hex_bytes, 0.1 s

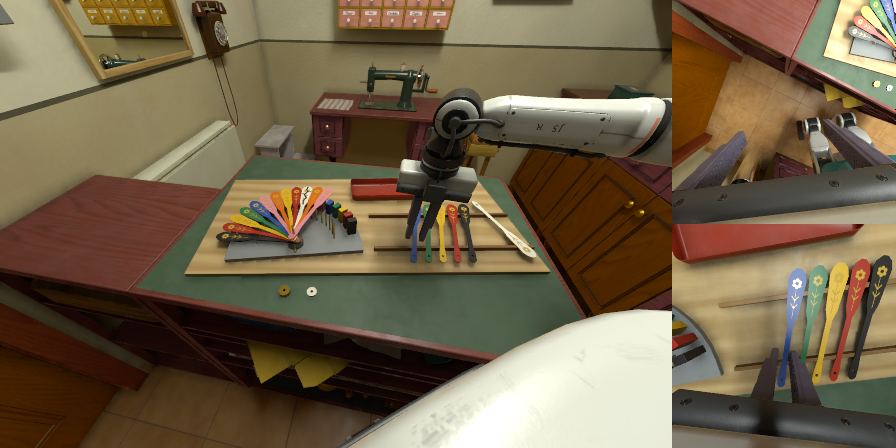R 181 382 365, 0 100 0, 96 0 -27, 18. L -408 140 78, 0 100 0, 91 0 41, 128. Base. Head -24 44. Camera 430, 0 69 72, 100 0 0

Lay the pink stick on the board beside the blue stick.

7E474D76D7F580581DDB0800800800800800800000800800800800800
